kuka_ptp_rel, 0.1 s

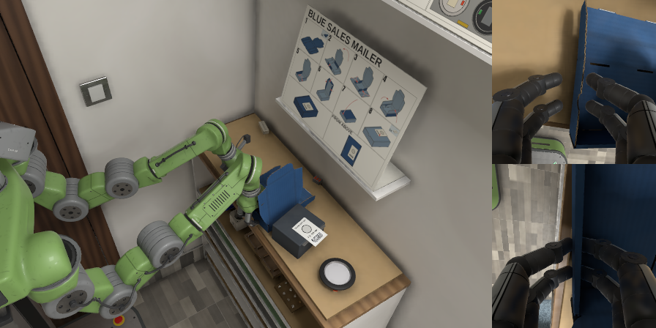R joints -8 32 68 14 51 -135 50, 653 -116 898, 14 2 -99, 98 16 14, 1, tips 18 -6 145, 18 11 144, -18 9 143, -18 -8 143. L joints -17 32 65 22 34 -112 158, 706 12 937, 44 -10 -89, 20 -96 20, 26, tips 19 21 147, 18 -21 147, -18 -21 147, -18 23 147. Torso joints 546. Base. Camera 189 -841 2050, 35 59 -73, 86 -51 0

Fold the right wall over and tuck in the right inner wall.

R: PTP_REL {A1 -0.40, A2 0.56, A3 -0.23, A4 -0.68, A5 -0.04, A6 0.10, A7 1.10}
R: GRIP(0.0)
L: PTP_REL {A1 2.56, A2 -4.57, A3 2.23, A4 3.82, A5 3.89, A6 2.43, A7 -6.27}
L: GRIP(25.6)
